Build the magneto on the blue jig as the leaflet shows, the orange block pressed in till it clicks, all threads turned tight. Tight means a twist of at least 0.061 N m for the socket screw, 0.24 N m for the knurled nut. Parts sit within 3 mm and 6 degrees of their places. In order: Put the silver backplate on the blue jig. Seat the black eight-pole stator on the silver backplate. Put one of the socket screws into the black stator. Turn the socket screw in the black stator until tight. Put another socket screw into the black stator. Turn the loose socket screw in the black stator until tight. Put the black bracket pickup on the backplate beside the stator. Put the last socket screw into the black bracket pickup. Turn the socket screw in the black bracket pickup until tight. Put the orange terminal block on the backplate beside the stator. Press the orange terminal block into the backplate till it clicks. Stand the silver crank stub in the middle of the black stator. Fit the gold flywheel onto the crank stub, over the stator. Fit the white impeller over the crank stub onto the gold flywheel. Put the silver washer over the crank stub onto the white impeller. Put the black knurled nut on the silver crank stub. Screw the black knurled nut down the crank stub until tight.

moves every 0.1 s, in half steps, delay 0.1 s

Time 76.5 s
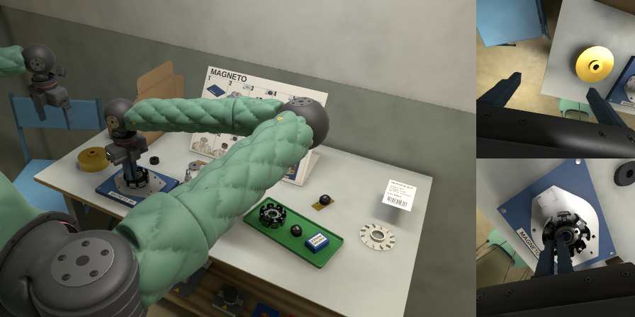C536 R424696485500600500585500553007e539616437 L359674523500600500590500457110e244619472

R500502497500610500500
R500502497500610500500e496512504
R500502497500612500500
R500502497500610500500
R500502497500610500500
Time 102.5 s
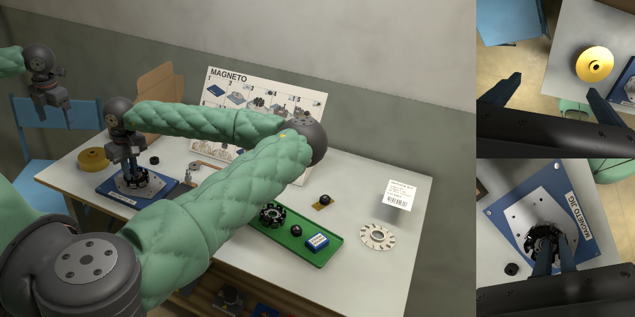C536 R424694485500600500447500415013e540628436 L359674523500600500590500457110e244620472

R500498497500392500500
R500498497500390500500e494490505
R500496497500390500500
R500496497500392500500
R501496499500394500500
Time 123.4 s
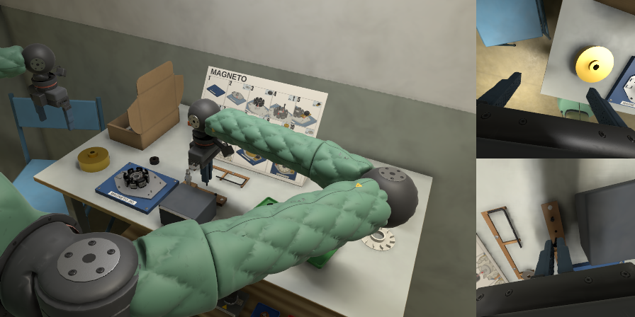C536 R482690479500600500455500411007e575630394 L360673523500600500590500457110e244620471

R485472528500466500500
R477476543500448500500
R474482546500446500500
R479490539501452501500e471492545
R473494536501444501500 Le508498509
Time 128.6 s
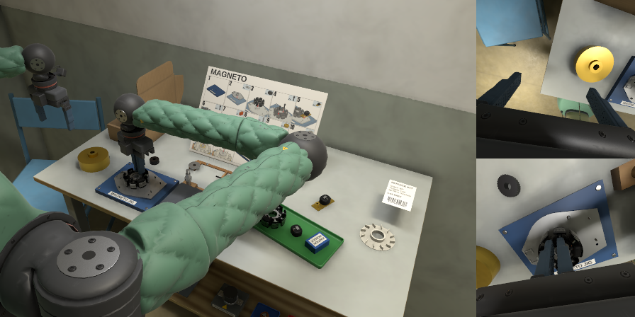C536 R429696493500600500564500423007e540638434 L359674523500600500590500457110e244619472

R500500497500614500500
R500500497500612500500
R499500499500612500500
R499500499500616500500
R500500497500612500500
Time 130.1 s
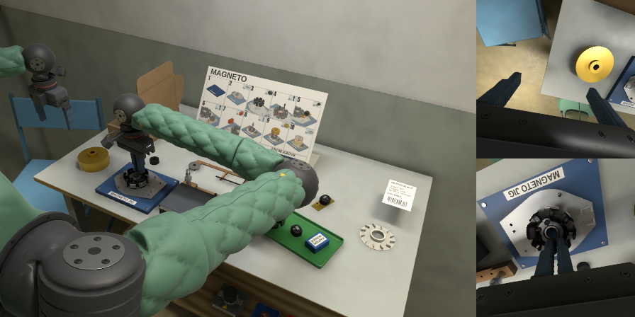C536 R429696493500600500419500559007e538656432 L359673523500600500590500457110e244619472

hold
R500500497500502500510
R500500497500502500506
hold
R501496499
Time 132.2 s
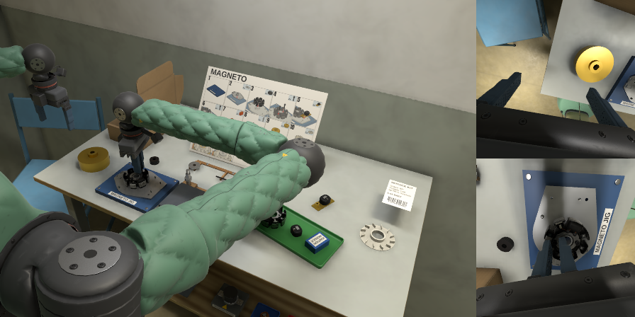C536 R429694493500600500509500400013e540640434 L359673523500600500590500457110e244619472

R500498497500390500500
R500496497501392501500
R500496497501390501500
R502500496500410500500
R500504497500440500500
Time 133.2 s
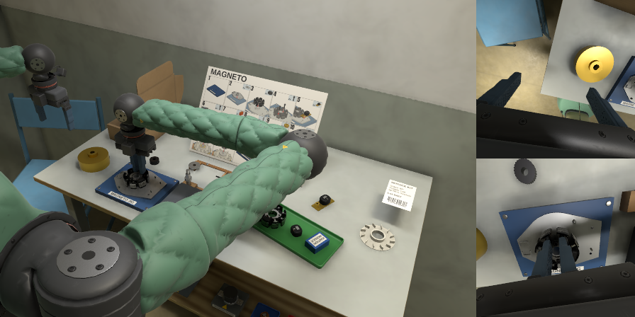C536 R429696493500600500593500463013e541636435 L359673523500600500590500457110e244619472

hold
R501498499500500500487
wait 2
R500496497
R500496497500524500500
R500496497500568500500
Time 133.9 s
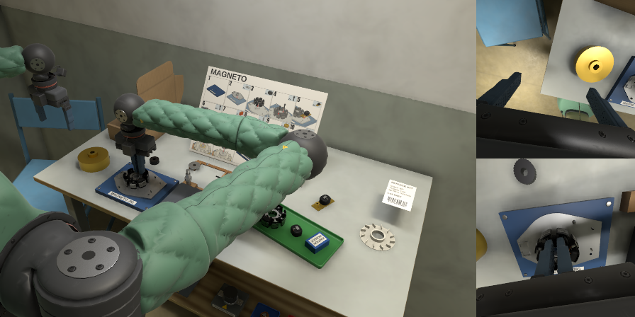C536 R429696493500600500592500461007e540636435 L359674523500600500590500457110e244619472

R500496497500596500500
R501496499500608500500
R501496499500608500500
R501496499500610500500
R500496497501610499500
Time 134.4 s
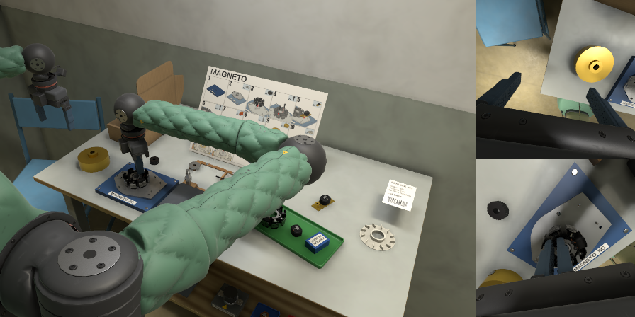C536 R429696493500600500526500403007e540641434 L359673523500600500590500457110e244619471

R500496497501608499500
R500496497500608500500
R501496499500610500500
R500496497500608500500
R500496497501608499500
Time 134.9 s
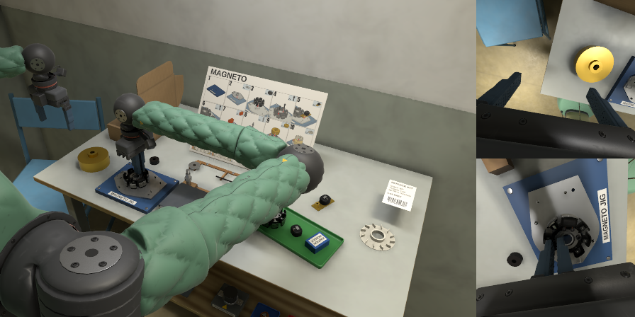C536 R429696493500600500432500427007e539647433 L359674523500600500590500457110e244619471

R500496497501608499500
R500496497500610500500
R500496497500612500500
R500496497500614500500
R500496497500610500500
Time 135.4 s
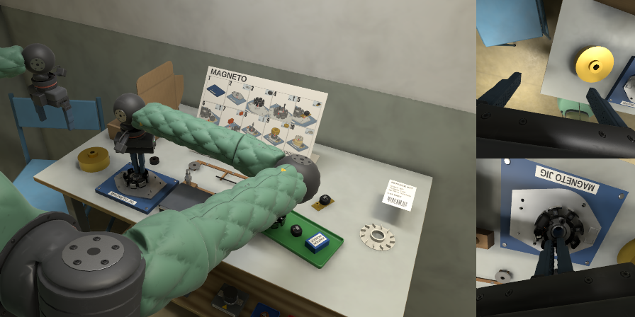C536 R429696493500600499405500532007e538655432 L359674523500600500590500457110e244619471

R500496497501570499500
R500496497501530499500
hold
hold
R500496497500500500510
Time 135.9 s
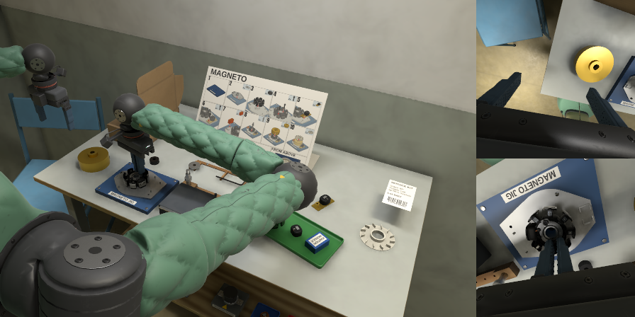C536 R429696493501600500420501560007e537657432 L359674523500600500590500457110e244619471

R500496497500500500506
hold
R501496499
R501496499501496501500
R500492497501480501500
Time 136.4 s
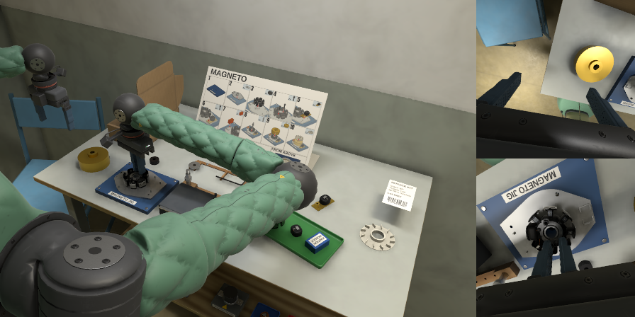C536 R429696493500600500418500558013e537657432 L359674523500600500590500457110e244619471

R502488496500456500500
R502488496500426500500
R500494497500402500500
R501496499500392500500
R501496499500388500500
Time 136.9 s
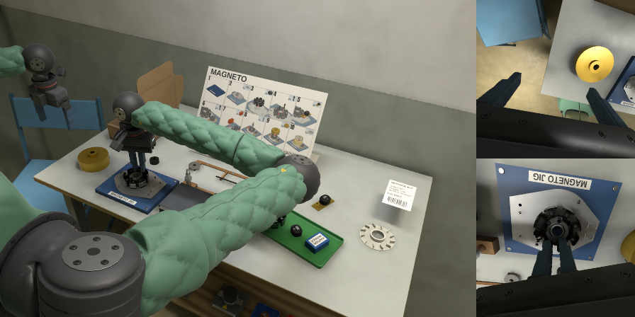C536 R429694493501600500402501481013e539650433 L359674523500600500590500457110e244619472

R500498497500388500500
R500496497500386500500
R500498497500384500500
R501496499499386501500
R501496499499386501500
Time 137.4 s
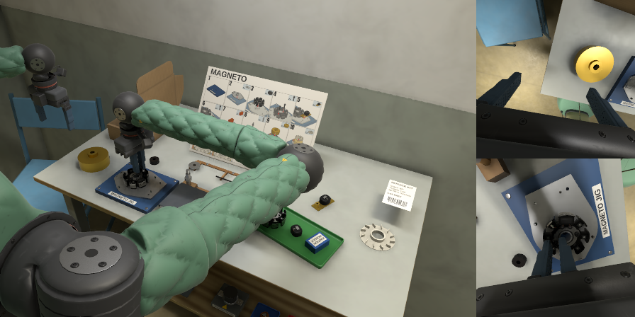C536 R429694493500600500467500405013e540643434 L359674523500600500590500457110e244619472

R500498497500388500500
R500498497501390501500
R500496497501392501500
R502496496500392500500
R500496497500392500500
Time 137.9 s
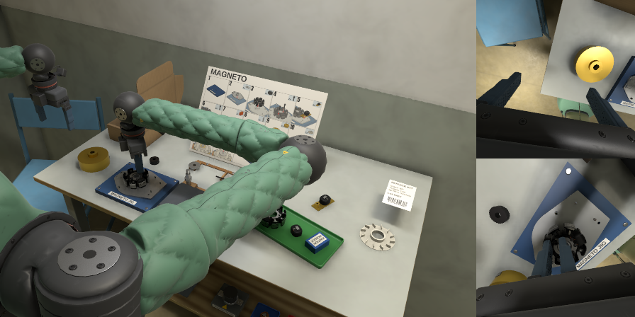C536 R429694493500600500563500422013e541638434 L359673523500600500590500457110e244619472

R501498499500396500500
R501500499500420500500
R500504497500454500500
R500504497500480500500
R500504497
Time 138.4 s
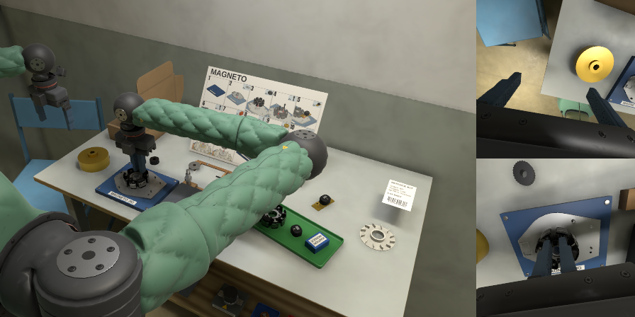C536 R429696493500600500593500463013e541636435 L359674523500600500590500457110e244619472

hold
hold
hold
R500496497500500500487
hold
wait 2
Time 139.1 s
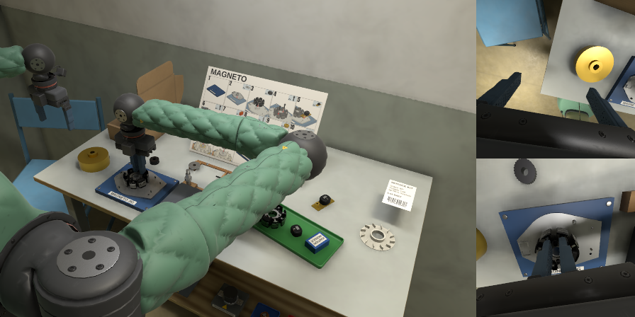C536 R429696493500600500593500463007e540636435 L359674523500600500590500457110e244619472

hold
hold
R501498499500520500500
R501498499500564500500
R501498499500596500500
R501498499501606499500
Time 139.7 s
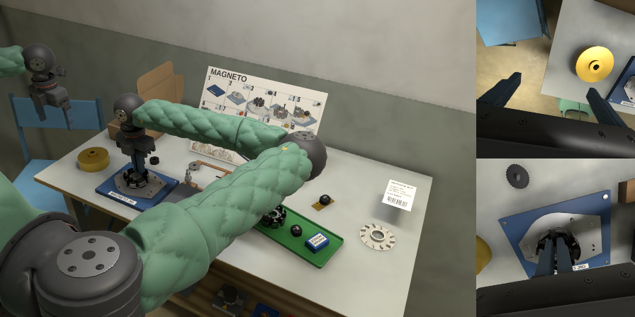C536 R429696493500600499578500437006e540638434 L359674523500600500590500457110e244619472

R501498499501610499500
R500498497503610500500
R500498497501608501500
R500498497500610500500
R500498497500608500500
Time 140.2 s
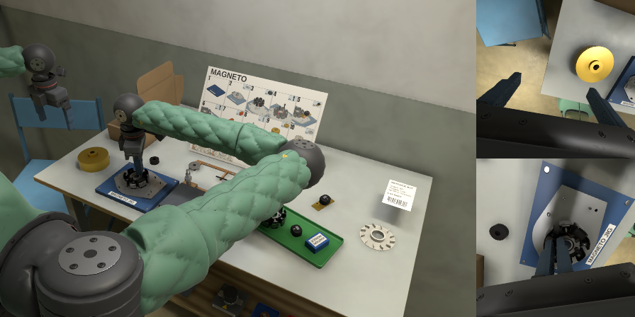C536 R429696493500600500487500401006e540644434 L359674523500600500590500457110e244619472

R500498497500608500500
R500498497500612500500
R500498497500610500500
R500498497500610500500
R500498497500610500500
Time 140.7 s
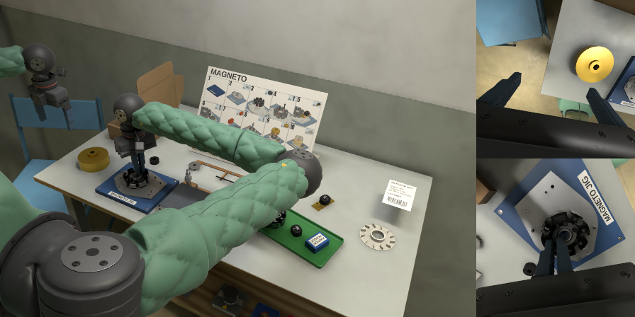C536 R429696493500600500410500457006e539650433 L359674523500600500590500457110e244619472

R500498497500614500500
R500498497500614500500
R500498497500612500500
R500498497500578500500
hold
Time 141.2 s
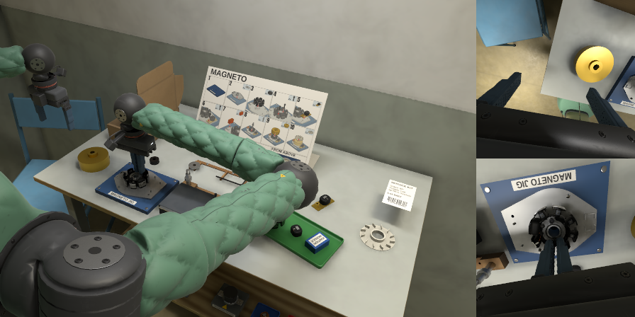C536 R429696493500600499416500555006e537658432 L359674523500600500590500457110e244619471

R500498497500506500500
hold
hold
R500498497500500500510
R500498497500500500506
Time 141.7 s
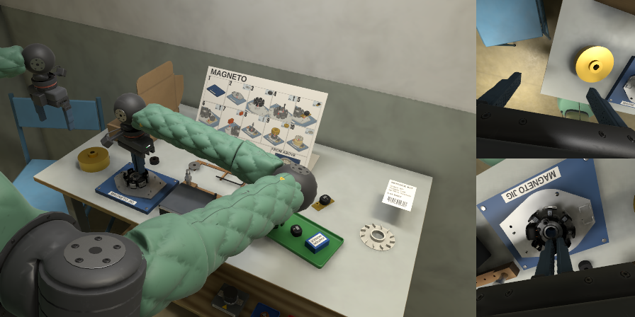C536 R429696493500600499420500560012e537658432 L359674523500600500590500457110e244619472

hold
hold
R500498497501498499500
R500492497501482499500
R500484497500460500500
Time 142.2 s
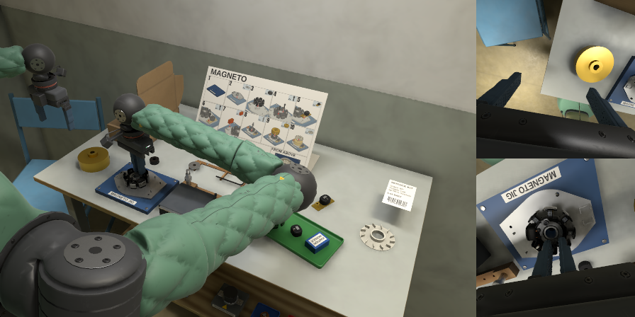C536 R429695493501600500415501552012e537657432 L359674523500600500590500457110e244619472

R500486497500428500500
R502492496500402500500
R503498497500390500500
R501496499500386503500
R500498497499386501500
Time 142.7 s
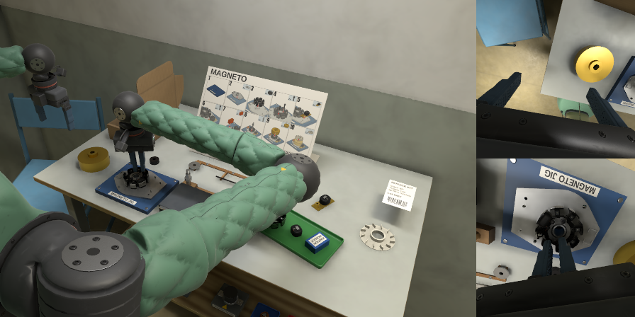C536 R429695493500600500407500463012e539650433 L359674523500600500590500457110e244619472

R501496499500388500500
R501496499500386500500
R502498496500386500500
R500496497501386501500
R500496497501388501500
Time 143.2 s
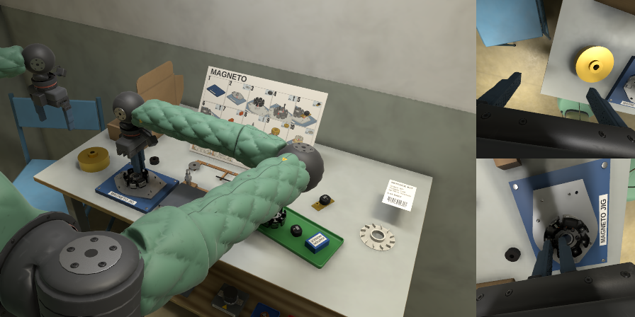C536 R429694493500600500486500401012e540643434 L359674523500600500590500457110e244619472

R500498497500394500500
R501496499500392500500
R501496499500392500500
R500498497500392500500
R500498497500394500500
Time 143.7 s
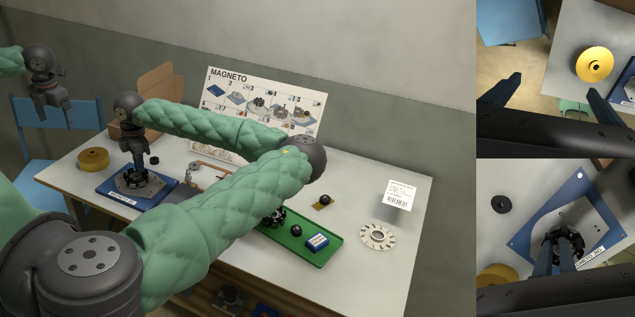C536 R429695493500600500576500435012e540638434 L359674523500600500590500457110e244619472

R500500497500420500500
R500504497500450500500
R500506497500478500500
R501504499500492500500
hold
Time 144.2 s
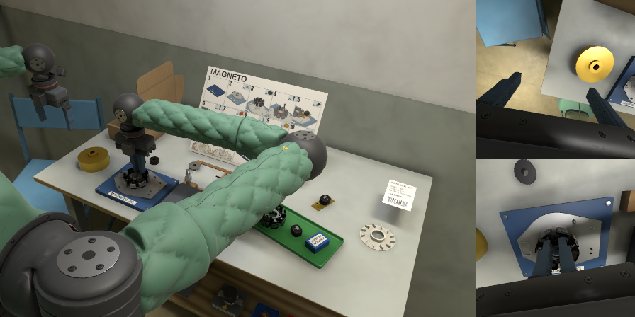C536 R429696493500600500593500464012e540637435 L359674523500600500590500457110e244619472

R500498497
hold
hold
R500496497500500500488
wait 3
R501498499500504500500
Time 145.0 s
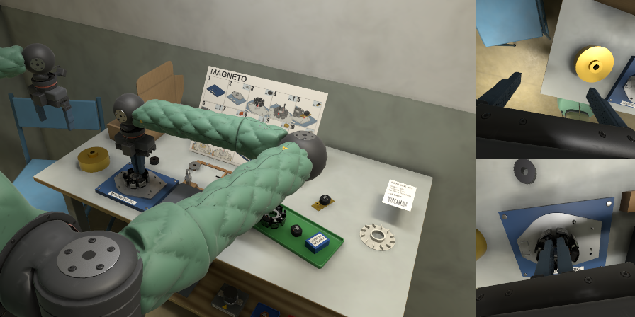C536 R429696493500600500593500463007e540637435 L360673523500600500590500457110e244619472

R501498499500538500500
R501498499501580501500
R501498499501602501500
R501498499500608500500
R500498497500610500500
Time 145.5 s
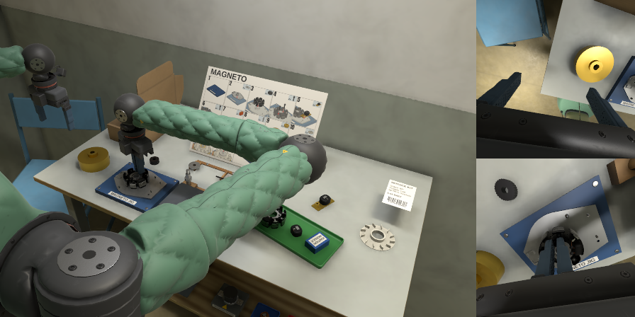C536 R429696493500600500549500413006e540640434 L359674523500600500590500457110e244619472

R500498497501610499500
R500498497501608499500
R500498497500610500500
R500498497500610500500
R500498497500608500500
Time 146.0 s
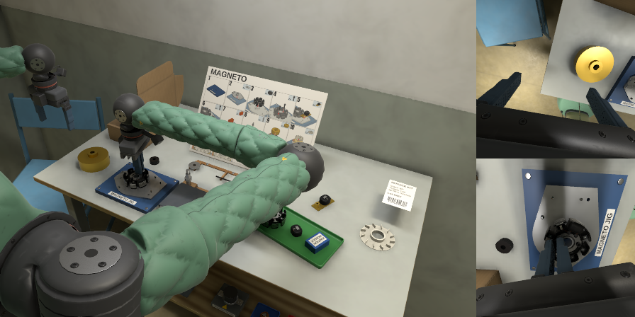C536 R429696493501600500452500412006e539646433 L359674523500600500590500457110e244619472

R500498497501610501500
R500498497501612501500
R500498497500612500500
R500498497500610500500
R500498497500612500500
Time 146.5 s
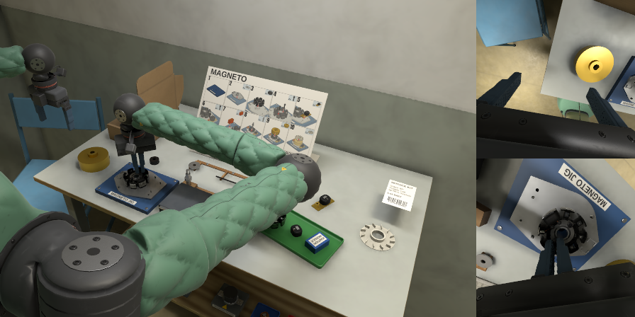C536 R429696493500600500400500495006e538653432 L359673523500600500590500457110e244619471

R500498497500616500500
R500498497500598500500
R500498497500556500500
hold
hold
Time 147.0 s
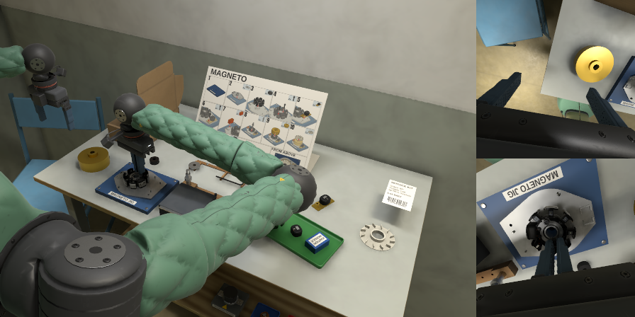C536 R429696493500600500420500560006e537659431 L359673523500600500590500457110e244619471

hold
hold
R500498497500500500510
R500498497500500500506
hold
hold
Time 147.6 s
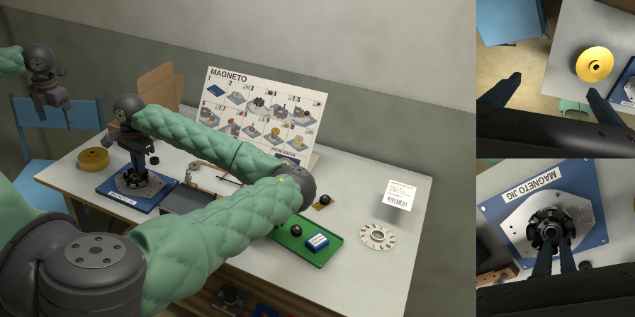C536 R429696493500600499420501560012e537659431 L359674523500600500590500457110e244619472

R500496497500494500500
R500488497500474500500
R502484496501448501500
R502488496501418501500
R501494499500398500500
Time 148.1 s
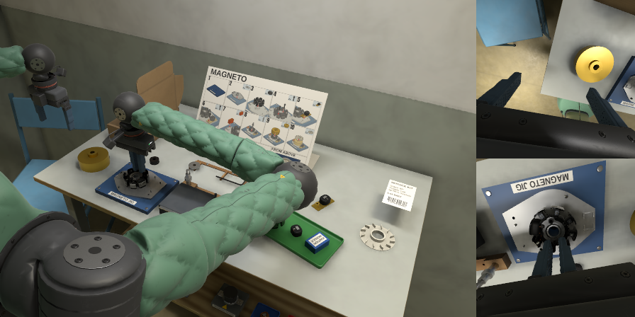C536 R429694493500600500404500526012e538655432 L359673523500600500590500457110e244619472

R501496499500388500500
R500498497500384500500
R500498497500386500500
R501496499500386500500
R501496499501386501500
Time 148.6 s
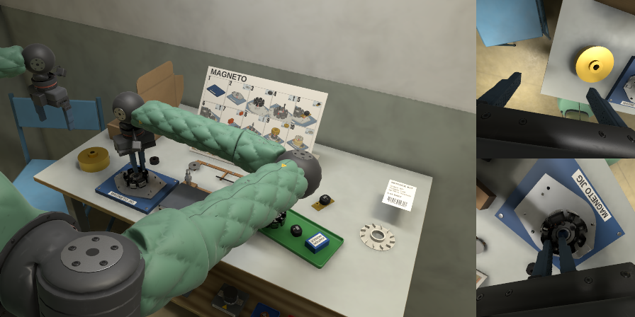C536 R429694493501600500428500430012e539647433 L359674523500600500590500457110e244619472

R502498496500384500500
R500496497500388500500
R500496497500388500500
R500498497500392500500
R501496499500392500500
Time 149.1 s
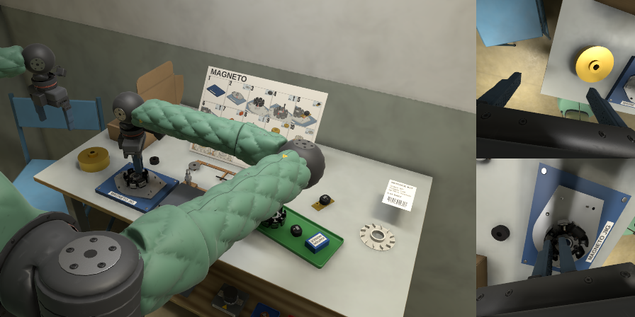C536 R429694493500600500534500406012e540641434 L359674523500600500590500457110e244619472

R501496499499390501500
R500498497499392501500
R500498497500400500500
R500500497500432500500
R500504497500462500500
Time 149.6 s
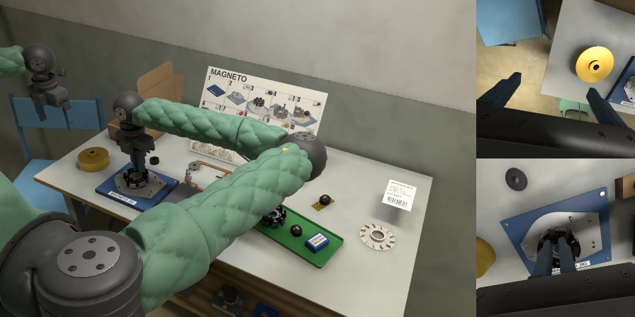C536 R429695493500600500590500457012e540637435 L359673523500600500590500457110e244619472

R500506497500486500500
R500504497
hold
hold
R503498497501500501488
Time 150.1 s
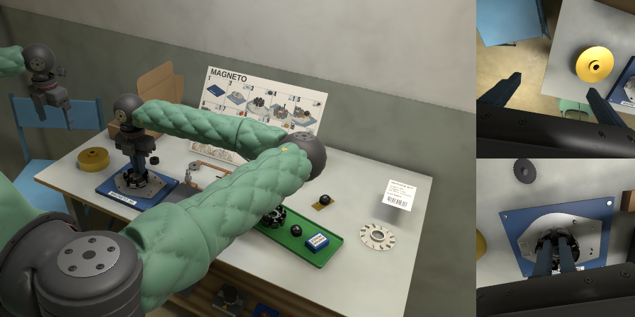C536 R428696493500600500593500463012e540637435 L359674523500600500590500457110e244619472

hold
hold
R499496499
R499496499500502500500
R500496497500532500500
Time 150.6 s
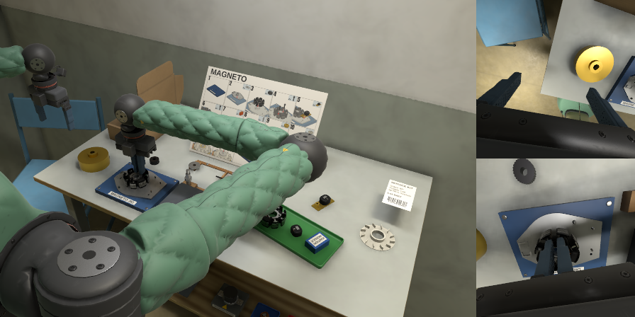C536 R429696493500600500592500460007e541638434 L360674523500600500590500457110e244619472

R501496499500574500500
R501496499500600500500
R501496499500608500500
R501496499501610499500
R501496499501608499500
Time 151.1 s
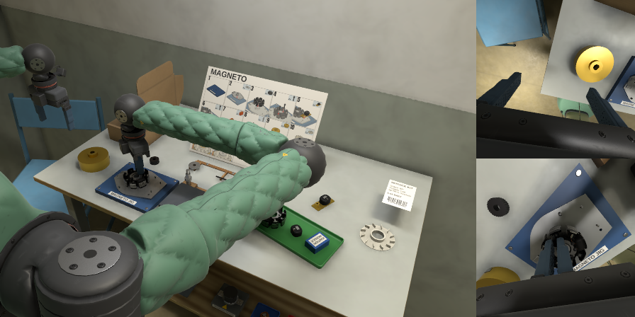C536 R429696493500600500522500402007e540642434 L359673523500600500590500457110e244619471

R500496497500608500500
R500496497500610500500
R500496497500610500500
R502496496500610500500
R500496497500608500500
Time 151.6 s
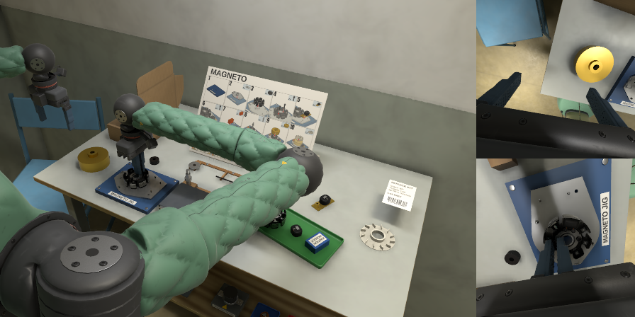C536 R429696493500600500436500423007e539648433 L359674523500600500590500457110e244619472

R500496497500608500500
R500496497501612499500
R500496497501612499500
R500496497500614500500
R501496499500614500500
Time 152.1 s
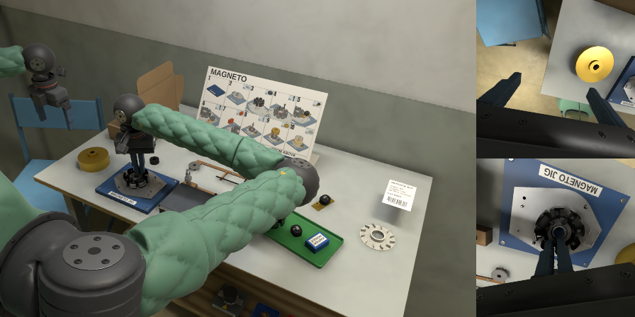C536 R429696493500600500403500524007e538656432 L359674523500600500590500457110e244619471

R500496497500604500500
R502496496500564500500
R500496497500522500500
hold
hold
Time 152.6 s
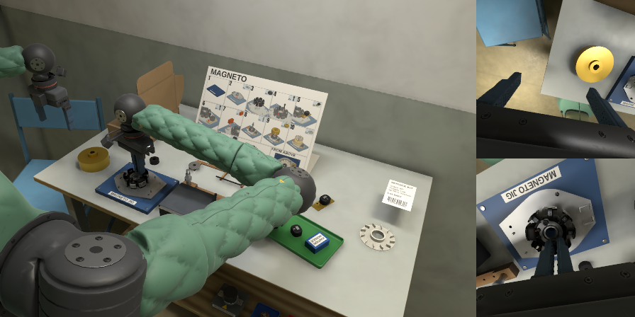C536 R429696493500600499420500560007e537660431 L359673523500600500590500457110e244619471

R500496497500500500510
R500496497500500500506
hold
hold
R501496499500494500500
R502490496500476500500
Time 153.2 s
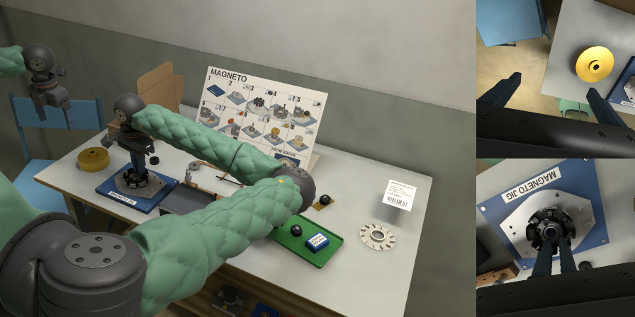C536 R429696493500600499419501559013e537660431 L359674523500600500590500457110e244619472

R502484496501452501500
R500488497501420501500
R500494497500398500500
R501496499500390500500
R501498499500388500500
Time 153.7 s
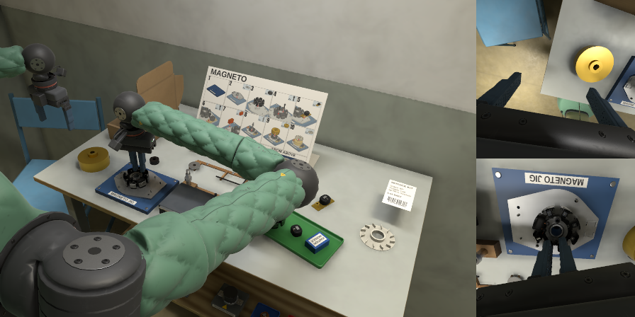C536 R429695493500600499401500487013e538653433 L359674523500600500590500457110e244619472

R500496497501388501500
R502496496500384500500
R501496499500386500500
R501496499500386500500
R500498497500388500500
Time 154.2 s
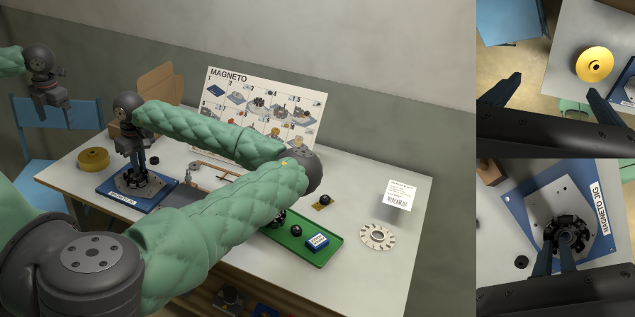C536 R429695493501600500452500412013e539645434 L359673523500600500590500457110e244619472

R500496497501384501500
R500498497500388500500
R501496499500390500500
R500496497500392500500
R500498497499392501500
